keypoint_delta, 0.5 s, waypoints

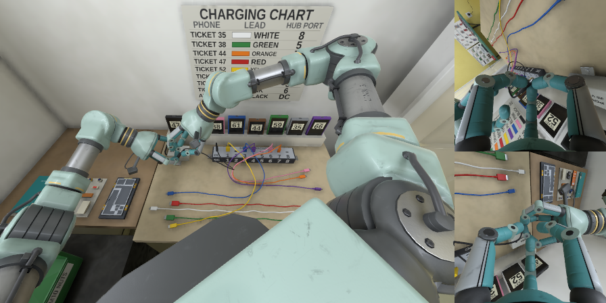R -149 420 364, -60 79 -10, -70 -46 55, 26, tips 0 -21 146, 18 10 146, -17 10 146. L -169 486 373, 79 61 -2, -61 79 1, 6, tips 0 12 131, 13 -6 132, -7 -1 132. Base. Head -33 50. Camera 597, 0 77 64, 100 0 0

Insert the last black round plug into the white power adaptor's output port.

R500534560506470428507490428t500501500i499499500m500500501 L501500500502497499494507500t500500499i494502497m506500497 B500500500 E500500
